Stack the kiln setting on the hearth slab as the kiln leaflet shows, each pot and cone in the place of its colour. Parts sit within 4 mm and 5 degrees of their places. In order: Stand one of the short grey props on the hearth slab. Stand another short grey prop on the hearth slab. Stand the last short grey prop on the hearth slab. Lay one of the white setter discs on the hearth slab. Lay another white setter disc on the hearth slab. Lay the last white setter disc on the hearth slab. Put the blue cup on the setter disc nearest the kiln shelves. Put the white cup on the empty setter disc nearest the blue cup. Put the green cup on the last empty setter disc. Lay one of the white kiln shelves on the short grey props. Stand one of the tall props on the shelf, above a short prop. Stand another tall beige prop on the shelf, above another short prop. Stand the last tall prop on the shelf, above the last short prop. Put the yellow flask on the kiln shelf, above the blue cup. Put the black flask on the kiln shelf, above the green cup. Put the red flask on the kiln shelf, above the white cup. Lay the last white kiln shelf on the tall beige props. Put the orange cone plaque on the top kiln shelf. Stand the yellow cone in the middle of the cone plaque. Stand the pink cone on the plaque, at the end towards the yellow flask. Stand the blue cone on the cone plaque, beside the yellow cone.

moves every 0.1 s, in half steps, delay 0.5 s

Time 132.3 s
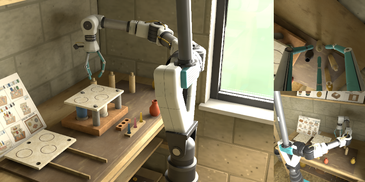C525 R436691709500600500542500591050t500469700i527516699m473515700e525628703

Rt500506500i496498500m504497500
Rt500506500i496498500m504497500
Rt500501499i496498500m504497500
Rt500502499i499499500m502499499
Rt500508498i493495498m508495497
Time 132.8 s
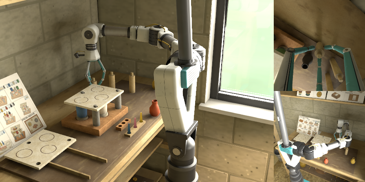C525 R436699709500600500542500591039t500475700i523514699m478513700e526629703

Rt500514496i487492495m514492495
R502494498t500516495i482490493m518490493
R502476496m517489494
R501450494t500513496i483489494
R499412488
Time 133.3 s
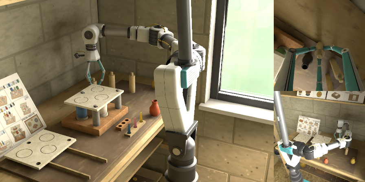C525 R436699709500600500542500591031t500479700i520512700m481511700e526629703

R499384478
R496368462
R496364446
R491374423
R489388403
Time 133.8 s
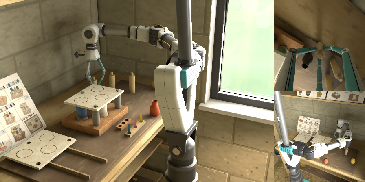C525 R436696709500600500542501591028t500482699i519512699m482511699e526627703

R486410383
R485432369
R483452357e461468476
R481466353e459462473
R483474355e456466471
